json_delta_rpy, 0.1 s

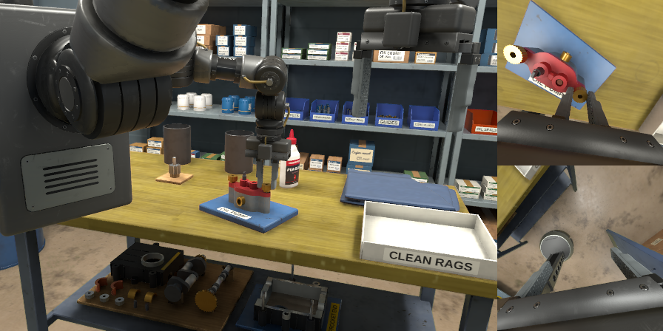R 329 -481 1348, 0 0 -100, 0 -100 0, 110. L 619 -3 1071, 0 0 -100, 48 -88 0, 26. Camera -161 -701 1422, 68 67 -28, 71 -71 3

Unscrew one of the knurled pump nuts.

{"left": {"grip": 0.00}}
